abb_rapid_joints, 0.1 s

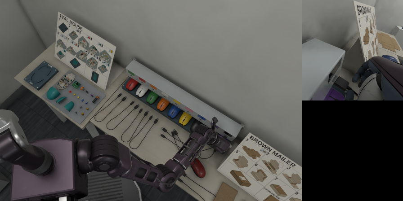R joints -21 33 55 80 -1 -73 100, 135 -692 133, 28 -30 -91, -73 -68 0, 9, tips 14 24 90, 15 54 91, 5 36 62, -8 34 55, -18 32 50. Torso joints 798. Base. Camera -133 -266 1293, 43 -9 -90, -17 -99 2
MoveAbsJ [-21.4,33.3,54.9,80.5,-1.4,-72.6,99.7], vmax, fine, tool0;
g_MoveTo 8.9;
Set_thumb [14.3,23.8,89.6];
Set_index [14.7,54.3,90.5];
Set_middle [4.8,36.2,62.0];
Set_ring [-8.0,33.6,55.2];
Set_little [-17.5,32.4,49.6];
Set_torso [798.1];
Set_base [0.0,0.0,0.0];

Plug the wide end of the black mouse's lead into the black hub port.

MoveAbsJ [-19.2,33.3,54.2,79.7,-3.8,-75.1,102.3], vmax, fine, tool0;
g_MoveTo 0.0;
Set_thumb [15.3,35.8,84.6];
Set_index [16.7,43.3,85.5];
Set_middle [4.8,36.2,60.0];
Set_ring [-8.0,33.6,53.2];
Set_little [-17.6,33.4,48.6];
Set_base [0.0,-0.1,0.0];
